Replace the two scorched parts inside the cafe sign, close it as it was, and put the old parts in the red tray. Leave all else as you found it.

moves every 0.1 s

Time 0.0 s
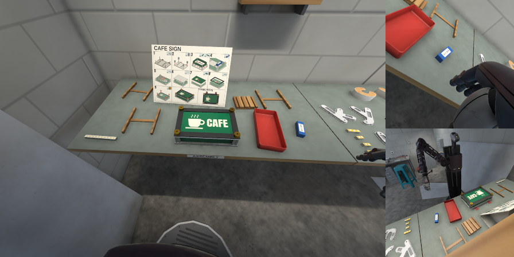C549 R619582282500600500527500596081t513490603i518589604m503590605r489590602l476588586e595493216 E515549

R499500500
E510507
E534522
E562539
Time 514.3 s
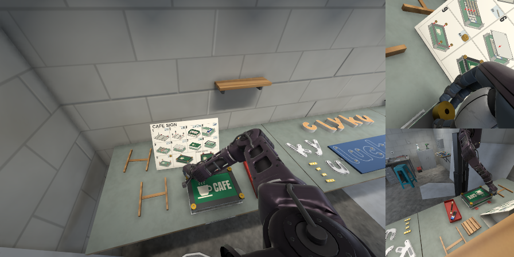C542 R496675343499600500450500586019t513523604i520554606m505555605r492534551l483533546e553582319 E472542

R499499499500557499500i499494498r500500498l500500498e472517497
R499500499500556499500e467516497
R499500499500557500500e463513497
R499500498500558500500t501511497i499493498r499501499l500501499e456504499
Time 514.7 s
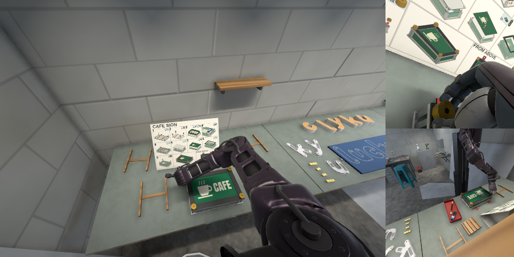C542 R497675343499600499540501592019t514524604i520555605m505555605r492533549l482533544e540589318 E472542

R499500498500557499500e449493501
R499499499500556499500e449491499
R499499499500557499500e454494494
R500499498500557499500r500501499l500501499e458499490
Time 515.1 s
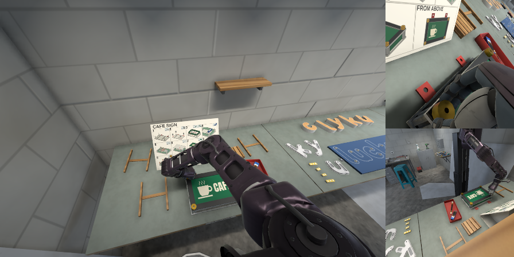C542 R497676343500600500595500532019t514523604i520555605m505555605r491534548l482534544e520586317 E472542

R500499498500550500500t500506499i499496499m500497499l500501500e465503489
R499499498500533500500t500502500i500499500m500499500r500499500l500499500
R499499498500509500500t500499500i500502500m500502500r500499501l500499501e490499497
R499499498500478500500t501497500i500504500m500503500
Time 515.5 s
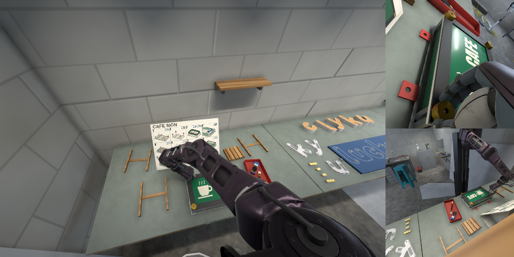C542 R497675343500600500599500485021t513522605i520556606m504556605r492534548l482533544e510587313 E472542

R500499498500455500500
R500499498500446500500m500502500e518481514
R500500498499445500500i500501500r500500501l501500501e527490512
R499500498499445500500t499500500r500499502l501500503e537499510
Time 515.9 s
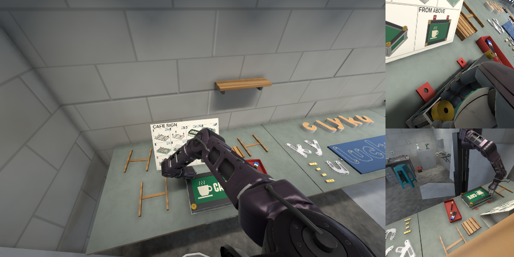C542 R497676343500600500589500545026t514520604i520559606m504558605r492534549l482533544e518580319 E472542

R499500499500445501500m501500500r500501504e546504507
R499499499500446501500r500500504e551507503
R499499499500446501500r500500503l500500501e555508499
R499499499501446501500m500501500r500499502l500500501e554507496
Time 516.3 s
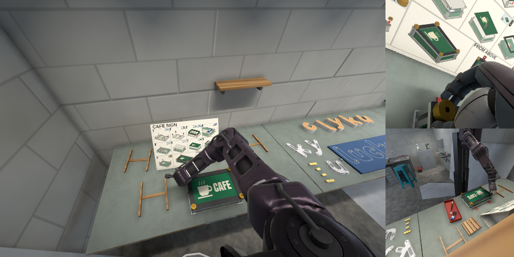C542 R496676343500600499520501598027t513520604i520559606m505559605r492534553l482533547e537582321 E472542

R500499500501445501500r500500502l500500501e548501495
R500499500501445501500l500500501
R501500500500446501500l500500501e528491498
R501500500500445500500l500500501
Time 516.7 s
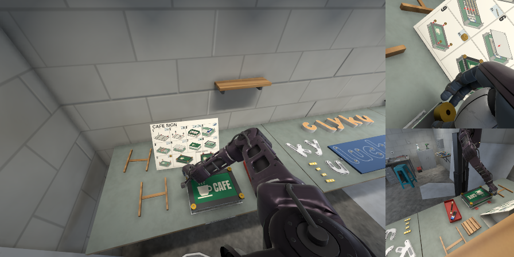C542 R496675343500600500443500582027t513520604i520559606m505560605r492534555l482533548e553580320 E472542

R500500500500446500500l500500501
R500499501500448501500l500500501
R500500501500450500500t500505500i500494500m500496500
R501500500500449500500t500501500
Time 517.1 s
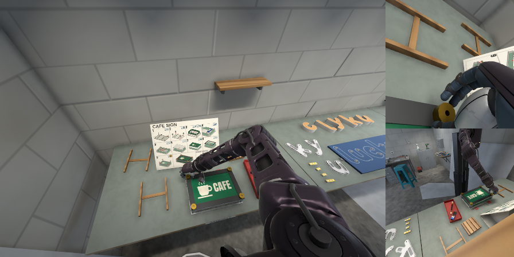C542 R496675343500600500402500520026t513520605i520558606m505559605r492534555l482533549e553578320 E472542

R500499499500454500500i500494500m500496501
R500499500500469500500t499499500i500494500m500496501
R499499500500484500500t499504499i500498499m500500499
Rt500509498i499496498m500498498r500500499l501500499
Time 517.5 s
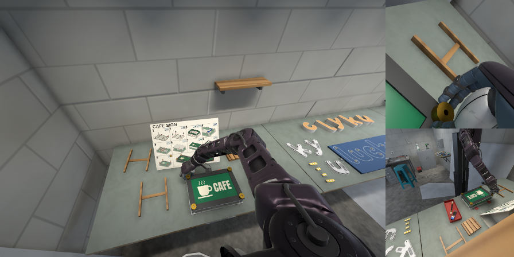C542 R496675343500600500404500471022t513520605i521553606m505555606r492534555l482533549e548582320 E472542

Rt501513497i499496498m500498498r500500497l501500498
Ri499495498m500497499
Rt500509498i499495499l500500498
R499499498500508500500t500508498r500500498l500500498
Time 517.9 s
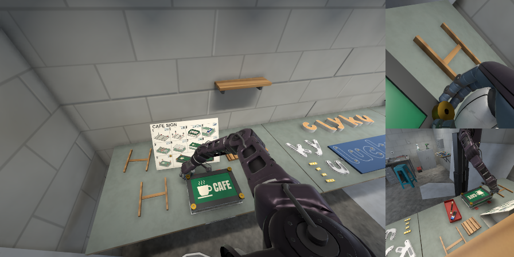C542 R496675343500600500404500471020t513522604i520554605m505555605r492534553l482533547e547582320 E472542

R499499498500528500500r500500498
R499499499500547500500t501509498r500500498l500500498
R499499499500554500500
R499499499500555500500t503511497i499495498m500497499r500500498l500501498
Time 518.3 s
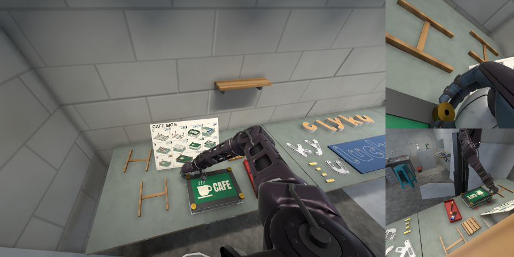C542 R496675343500600500404500527020t512522604i520553606m505555605r492534550l482533545e554578320 E472542

R499500499500555500500t504512497i499494498m500496499
R499500499500555500500t504513497r500501498e496509497
R500499499500555500500l500501499
R499500499501555499500m500495498e483516497
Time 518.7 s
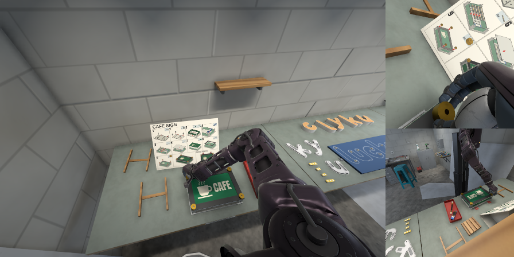C542 R496676343499600499452500588019t512523604i520553605m505555605r492534548l482535544e553582319 E472542

R499500499500555499500t503511497r500501499
R499500499500555499500e474519495
R499500499500555500500e468517495
R499500498500555499500e459507499
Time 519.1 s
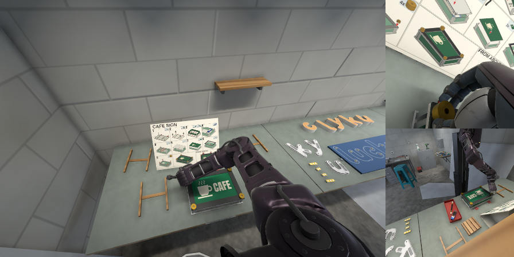C542 R496675343499600499530501595019t513523604i521554605m506555605r492535548l482535543e542589317 E472542

R499500498500555499500i498492498r499501499e453498501
R499500498500555499500e450492501
R499500498500555499500e452491498
R499499498500555499500e456495493
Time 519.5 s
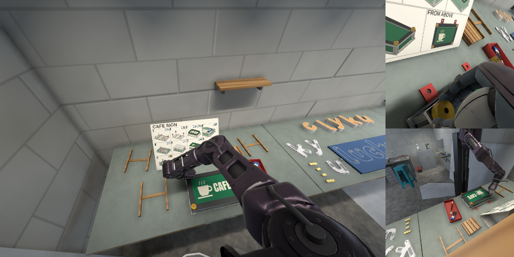C542 R497675343500600500590500544019t514523604i520554606m506555604r491536547l482535543e523587317 E472542

R500500498500555500500e461500489
R499500498500548500500t500507498i499495498m500497499
R498499498500532500500t500502500i500499500m500501500
R498499498500508501500t501499500i500502500m500502500e489497497
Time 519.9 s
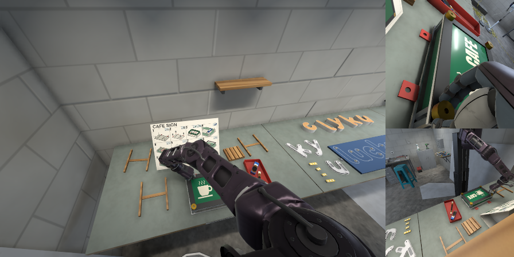C542 R497676343500600500598500480020t514522604i520554606m506555605r491536547l482535543e510588313 E472542

R499499498500477500500t501497500i500504500m500503500
R501500498500454500500t500497500e516481517
R500500499500444500500t500498500e523482516
R500499499500440500500i500502500e531489514
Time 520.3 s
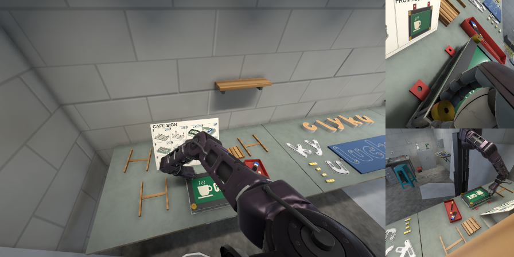C542 R497676343500600500594500533026t515520604i520558606m506558605r491536547l482535543e515581318 E472542

R500499498500440500500t499500500r500500501l500500502e542498511
R499500498499440501500r500498505l500498504e553507507
R498499499500439501500t498500500m500501501r500499504l501497504e558508502
R499499499501438501500r501498504l501498504e560508497
